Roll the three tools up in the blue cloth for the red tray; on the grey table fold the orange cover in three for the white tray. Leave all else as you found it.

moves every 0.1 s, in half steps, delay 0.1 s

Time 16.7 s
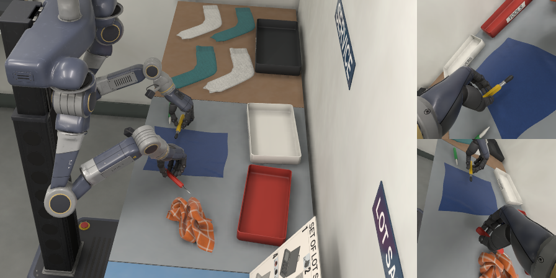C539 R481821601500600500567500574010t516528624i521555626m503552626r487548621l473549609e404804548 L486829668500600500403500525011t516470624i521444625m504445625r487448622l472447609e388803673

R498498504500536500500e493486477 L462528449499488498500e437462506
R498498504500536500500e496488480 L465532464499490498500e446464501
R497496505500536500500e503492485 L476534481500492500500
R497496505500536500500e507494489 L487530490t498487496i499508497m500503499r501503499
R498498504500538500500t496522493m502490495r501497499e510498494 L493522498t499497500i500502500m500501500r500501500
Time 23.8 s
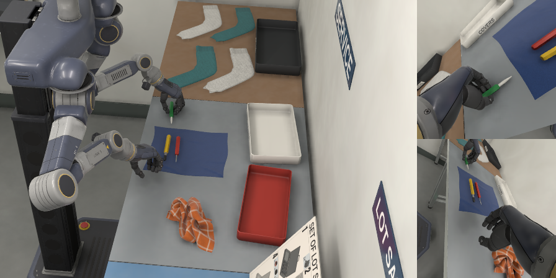C539 R462824601518598500562489578025t515527624i521566626m504566625r487567622l473569609e413756509 L477841709500600500400500503014t515468625i521439626m504438625r488443622l473439609e389804671

Lt500499499i499500500m500504500l500505500
Li500499499m500504500l500505500
R500500500 Lt500494499i500504499m499500500r500501499l500502500
Lt501485496i500509498m500501499r500502499
Lt502478493i499512497m500503498r500503499
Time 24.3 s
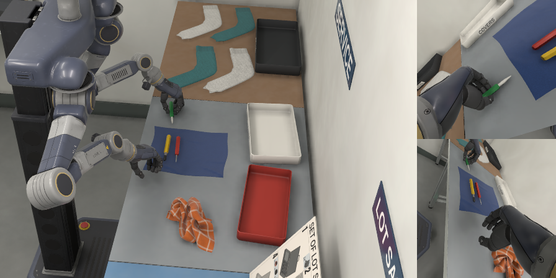C539 R462824601517598500561489578025t515527624i521566626m504566625r487567622l473569609e413756509 L477841710500600500400500503012t515467625i521439626m504440625r488443621l472444609e389804671

R498500501 Lt502476491i499513495m501505497r500502499
Lm500506497r500503499
Li500514495
Lm500505498
hold
hold
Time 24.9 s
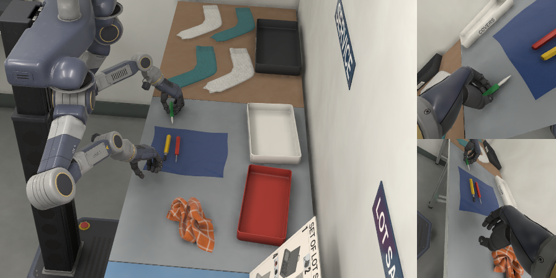C539 R462824601517598500561489578025t515527624i521566626m504566625r487567622l473569609e413756509 L477841710500600500400500503011t515466624i522440626m504441625r487443621l472444609e389804671

hold
L500502503
R500500503
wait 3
L500474497
L504446489
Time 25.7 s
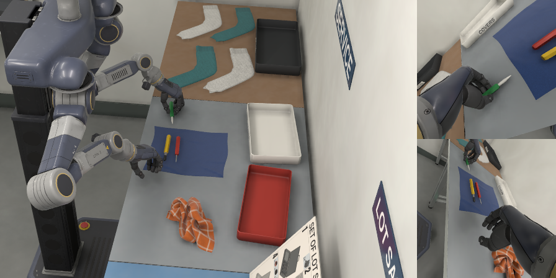C539 R462824602517598500561489578025t515527624i521566626m504566625r487567622l473569609e413756509 L477840710500600500400500503011t515466625i522440626m504441625r487443621l472444609e390804671

L510440468500502500500
L516448447500504500500
L520464428500506500500
L524482411498506501500
L526494404498508501500
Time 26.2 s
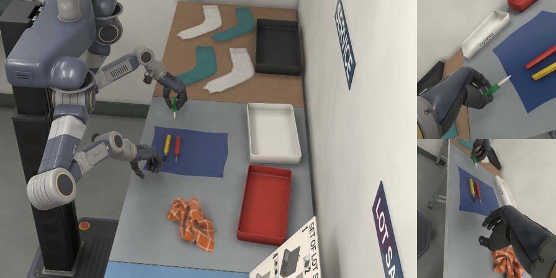C539 R462824602517598500561489578025t515527624i521566626m504566625r487567622l473569609e413756509 L482827696500600500400500506010t515465624i522440626m504441625r487443621l472444609e389805676

L528502403499508498500
L529510402499508498500
L528514403500508500500t501478492i498515495
L526518410500506500500
L524522417499504498500
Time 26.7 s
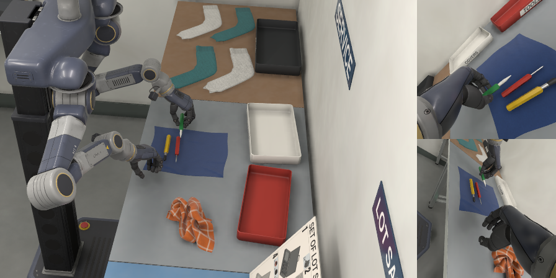C539 R462824602517598500561489578025t515527624i521566626m504566625r487567622l473569609e413756509 L490829669499600500401499513011t515466625i521440626m504441625r487443621l472444609e395808685

L518528435499504498500
L512534453
L506534474
L502528487t501484494i500511496m500504498
L497520497t500494499i500504499m500501500r500501500
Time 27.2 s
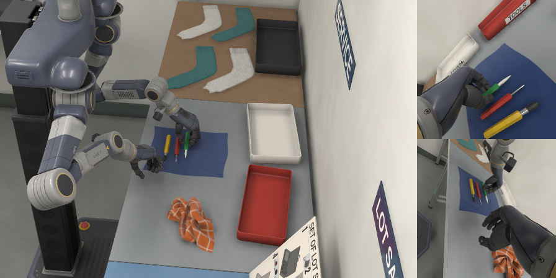C539 R462824602517598500561489578025t515527624i521566626m504566625r487567622l473569609e413756509 L494838655500600500401500515010t515466625i521440626m504441625r487443621l472444609e399809687

L498512501t500501500i500499500m500499500r500499500l500499500
L498506501t500502500i500498500m500498500r500497500l500497500
Lt500502500i500496500m500496500r500496500l500496500
Lt500503500i500496500m500495500r500495500l500495500
Lt500505499i500495499m500495500r500492500l499490500
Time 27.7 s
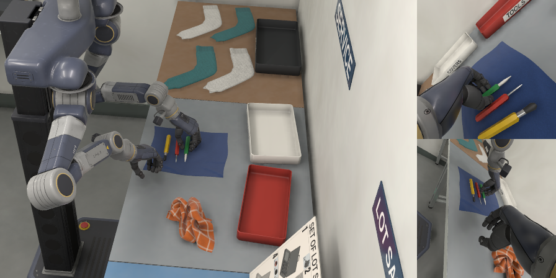C539 R462824602517598500561489578025t515527624i521566626m504566625r487567622l473569609e413756509 L494840655500600500401500515017t515469625i521436626m504438625r487440622l472441609e398809687

Li500497499m500497500l500492500
Ll500494500
Lt500501500i500501500
Li500501500
hold
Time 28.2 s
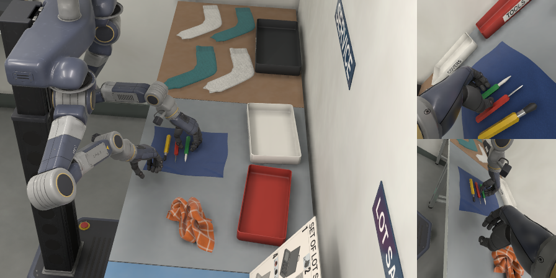C539 R462824602517598500561489578025t515527624i521566626m504566625r487567622l473569609e413756509 L494840655500600500401500515025t515473624i521433625m504434625r487433621l472432609e398809687

hold
hold
R500502534497486500500t500495500i500505499m500505500r500505500l500505500 L497476503500502500500
R502506564496472498500t500487500i500513499m500514500r500511500l500513500 L494454505500506500500t500505500i500495500m500495500r500495500l500495500
R504508576495466497500t500480500i500520500m500518501r500518500l500517500 L492458509500514497500t500513500i500487500m500486500r500488500l500486500
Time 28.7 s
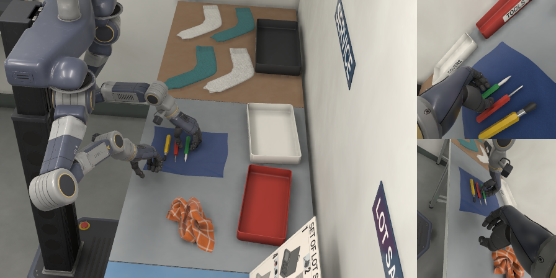C539 R462824606518598500555490583029t515525624i521569625m504569625r487569622l472572609e425760511 L494837655500600500401500516024t515473624i521434625m504434625r487433621l472431609e400810687

R504506576495468497500m500516500r500516500l501513500 L488474513502520496500t500520500i500480500m500482500r500481500l500482500
R502506577495468497500 L480486514502528496500i500484500m500484500r500486500l501487500
R499506577495468497500 L476492515502534496500r500490500l501494500
R498506572495468497500l499503500 L475496516502534496500
R500506565497470497500 L476496518502534496500l500497499
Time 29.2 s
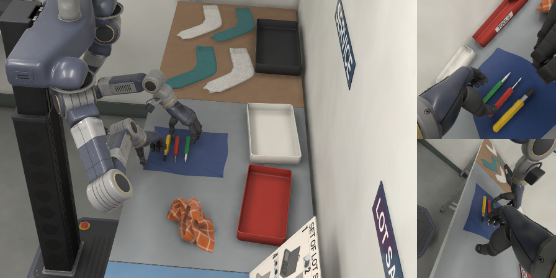C539 R463827627520598500527494596066t515507624i521587626m504587625r487587622l473587609e455768526 L490831658504600501408503540065t515493624i521413625m504413625r487413622l473413610e393807686

R502504548499478498500 L477496517503536495500
R502502533499486498500 L477496517503536495500
R500500516 L477496517502534496500
L475496516502534496500
L475496516503536495500
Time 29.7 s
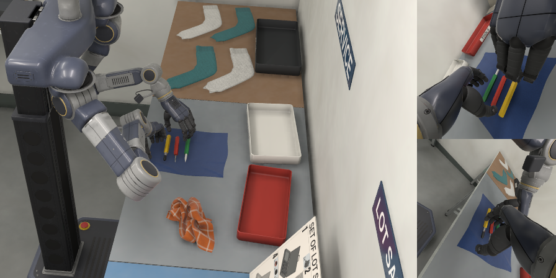C539 R464828637521598502513496599066t515506624i521587626m504587625r487587622l472588610e464768533 L484830663509600501426506567066t515494624i521413625m504413625r487412622l472410609e390806685

L477496517503536495500
L479496518502534496500e509506489
R498500501 L479496518502534496500
L477496517503536495500
L477496517503536495500
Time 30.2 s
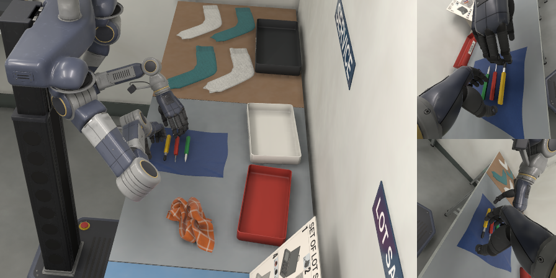C539 R464828636521598502513495599066t515506624i521587626m504587625r487587622l472588610e464768533 L478829667514599500453507588066t515494624i521413625m504413625r487412622l472410609e391806684

L476496518502534496500
L476496518502534496500
L477498517502536496500
L477498517502536496500
L477496517503532497500
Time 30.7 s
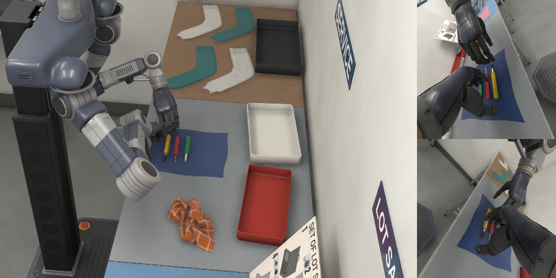C539 R464828637521598502513495599066t515506624i521587626m504587625r487587622l472588610e464768533 L472828672519598496486507599066t515494624i521413625m504413625r487412622l472410609e396808684

L479496515503530497500
L485498513502524496500
L491498508502514499500
L494498502502506499500
L497500500
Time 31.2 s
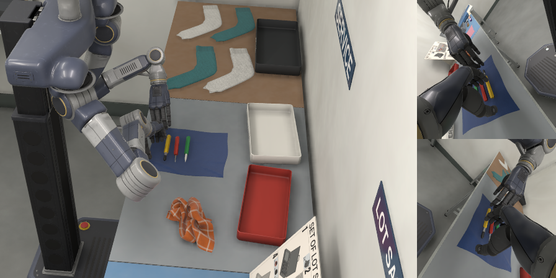C539 R464828637521598502513495599066t515506624i521587626m504587625r487587622l472588610e464768533 L468828675520598493507505600066t515494624i521413625m504413625r487412622l472410609e399809684

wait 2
Ll500501500
Lt500502501i499497501m500505499r500501500
Lt500507501i498491501m500521491r500516496l501508502
Lt500514500i496485500m501536473r501540479l504530498
Lt500515498i495486497m502536459r503545455l507550477
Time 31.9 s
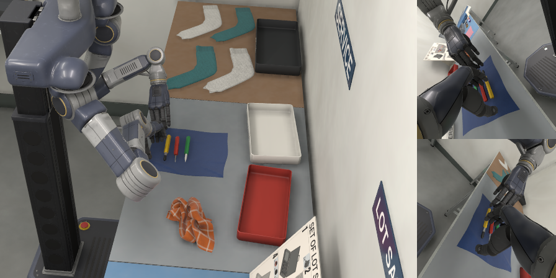C539 R464828637521598502513495599066t515506624i521587626m504587625r487587622l472588610e464768533 L468828675521598494507505600067t515498625i519406626m504427620r487422620l473415610e399809684

Lt500511498i496491498m503522461r503529452l506542455
Lm502508480r502509467l503519458
Lm500502493l500501474
Lm500500496r500500495l500499493
Lr500500498l501500498
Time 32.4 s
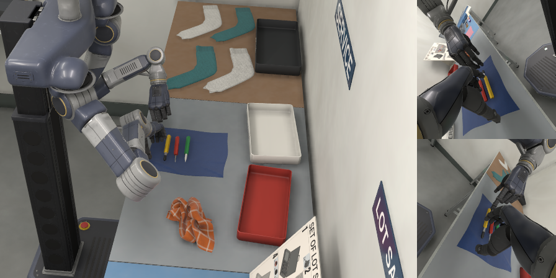C539 R464828637521598502513495599066t515506624i521587626m504587625r487587622l472588610e464768533 L468828675521598494507505600072t515512623i515395624m506457578r490460568l479462563e399809684

Rt500498500i499503500m500495499r500499499 Ll501500498
Rt500492500i497509500m500479491r500483495l501494501
Rt500486500i495515499m501464473r501460478l504468496
Rt500484499i495515498m502464459r502458459l507451475
Ri498510498m500478462r503471455l505460453 Ll500499499
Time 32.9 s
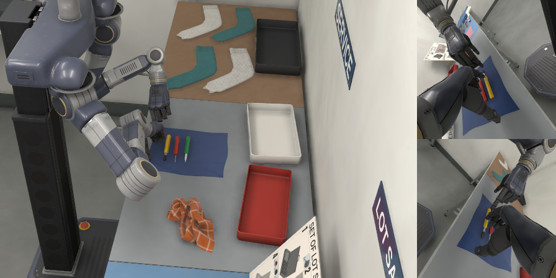C539 R464828637521598502513495599068t515495625i519598626m507558608r487558609l475566611e464768533 L468828675521598494507505600072t515512623i515395624m506456575r490460566l479462561e399809684

Rm500491480r502490469l502484455
Ri498501499m501498493
Rm501500495l500501494
Rt500508501i499496501r500501496l501501497 L498500501t500496501i500508502
R496508501t500516501i500488502 L494508502t500489501i500516501
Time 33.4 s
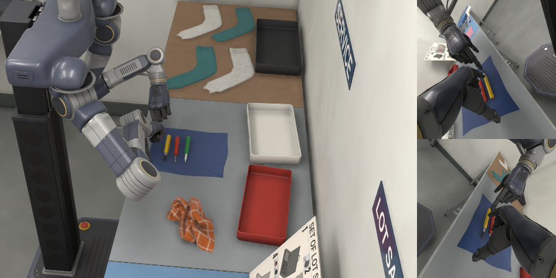C539 R464828637521598502513495599071t515488623i515605624m506544576r490540570l478538562e464768533 L468828675521598494507505600072t515512623i515395624m506456575r490460566l479461560e399809684

R493516504t500515501i500482502 L491516502i500516501
R491518502t500502500i500495501r500500499 L490518503t500487500i500510500
R491518502t500508501i500490501m500500498r500500498l500500499 L490518503500502500500t500495500
R493520504t500503500i500497500m499500500r500500499l500499500 L491518502t500494500
R494520502t500511500i500492500m500499499r500500499l500500499 L491520502t500496500i500504500m500500499r500500499l500500499
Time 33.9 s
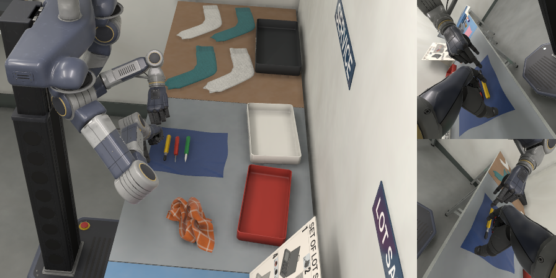C539 R463832637521598502513495599048t515504625i515589626m507544574r490540566l479539559e462773534 L466832675520598493508505600048t515497624i515413626m506456575r490460566l479461560e395808684

R494520502t501515499i501489500m500500497r500500497l500500498 L493520504t501491501i501509500m500500497r500500498l500500498
R496522501500498497500t500499499i500501499m500500501r500500501l500500501 L494522502t500497500i500502500m500500499r500500499l500500499
R496524501m500500501r500500501l500500501 L496524501t500501500i500496500m500500501r500500501l500500501
R497522500500500500500t499491500 L497522500r500500501l500500501
R497516500 L500516500t500502500
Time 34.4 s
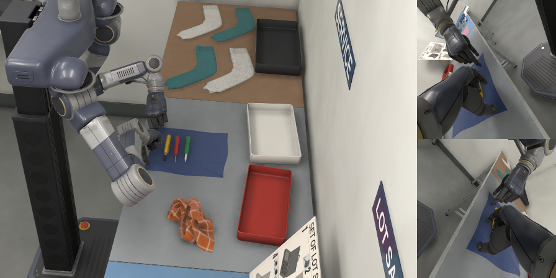C539 R462838638522598502512495599041t515509624i515586625m506544574r490540566l479539559e460776534 L465838676520598493508505600042t515493624i515415626m506456574r490460566l479461559e391807684

R498510501 L500510500
R498506501 L497504500
hold
hold
hold
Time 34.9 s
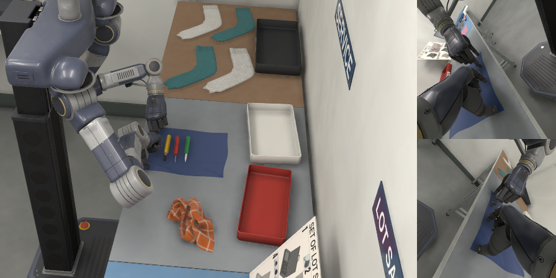C539 R462840638521598502512495599045t515506624i515587625m506544574r490540566l479539559e459777535 L465840676521598494508505600044t514494624i515413626m506456575r490460566l479461560e391806684

R500500500 L498502501
R500502500 Lt501500500
R500504500
L500504500
R499506498t501503500i500497500 Lt501499500i500501500
Rt501507500i500492500m500500499r500500499l500500499 Lt501494500i500506500m500500498r500500499l500500499
Rt501511500i500488500m500500497r500500497l501500497 L498504501498500501500t501489500i500510500m500500497r500500497l501500497
Rt502512500i501489500 Lt501488500i500510500m500500497
R501504502t502502500i500504500m500500501r500500501l500500501 Lt502487499i501508499m500500497r500500497l501499497
